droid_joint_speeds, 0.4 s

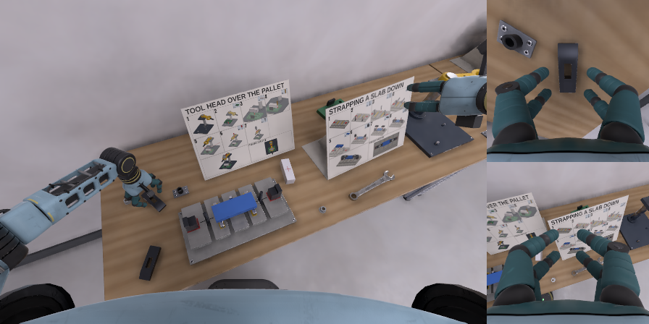R joints -28 71 41 127 66 -62 112, 498 -390 1269, 76 7 -64, 9 -100 0, 24, tips 19 -20 131, 19 20 131, -19 20 131, -19 -20 131. L joints 28 48 -54 75 57 -67 -17, 445 345 866, 0 -1 -100, -79 62 0, 51, tips 19 34 131, 19 -34 131, -19 -34 131, -19 34 131. Torso joints 900. Base. Head 0 57. Camera 122 0 1587, 54 0 -84, 0 -100 0

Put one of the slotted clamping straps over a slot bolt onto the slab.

[0.00, 0.00, 0.00, 0.00, 0.00, 0.00, 0.00, 0.79, 0.000, 0.000, 0.000, 0.000, 0.000, 0.000, 0.000, 0.000, 0.000, 0.000, 0.000, 0.000, 0.01, -0.23, -0.03, -0.43, -0.03, 0.20, -0.18, 0.54, 0.000, 0.000, 0.000, 0.000, 0.000, 0.000, 0.000, 0.000, 0.000, 0.000, 0.000, 0.000, 0.000, 0.000, 0.000, 0.000, 0.00, 0.00]
